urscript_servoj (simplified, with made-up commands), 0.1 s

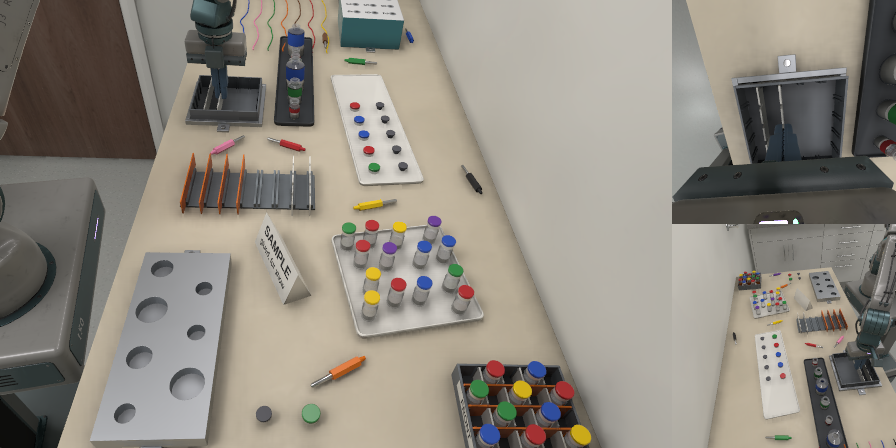R joints -48 36 4 94 -2 50 -28, 404 426 33, -1 1 -100, 98 -17 -1, 1. Torso joints 477. Camera 403 -495 587, 20 66 -72, 97 -22 7
servoj([-0.8410, 0.6286, 0.0618, 1.6410, -0.0285, 0.8682, -0.4863])
rq_move(253)
set_torso([0.477])

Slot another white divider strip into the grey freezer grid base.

servoj([-0.8423, 0.6354, 0.0611, 1.6457, -0.0301, 0.8551, -0.4842])
rq_move(255)
